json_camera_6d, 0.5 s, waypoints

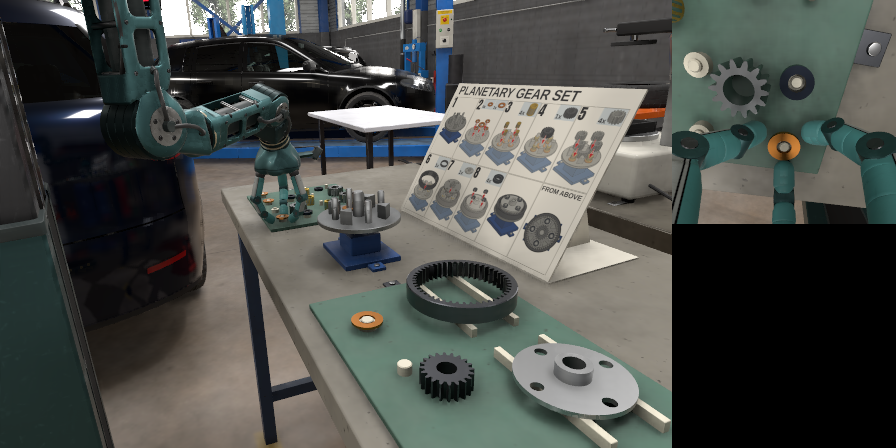R -114 -21 1009, 5 95 32, -2 32 -95, 34, tips 0 -25 152, 22 13 152, -22 13 152. Base. Camera 318, -5 -94 -32
{"arm": {"position": [-0.114, -0.021, 1.009], "rotation": [0.999, -0.042, -0.031, -0.016, 0.324, -0.946], "gripper": 0.034, "thumb": [0.000, -0.025, 0.152], "index": [0.022, 0.013, 0.152], "middle": [-0.022, 0.013, 0.152]}, "base": [0.000, 0.000, 0.000]}

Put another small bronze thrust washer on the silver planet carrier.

{"arm": {"position": [-0.114, -0.020, 1.009], "rotation": [0.999, -0.043, -0.031, -0.015, 0.326, -0.945], "gripper": 0.025, "thumb": [0.000, -0.020, 0.152], "index": [0.019, 0.011, 0.152], "middle": [-0.018, 0.011, 0.152]}, "base": [0.000, 0.000, 0.000]}
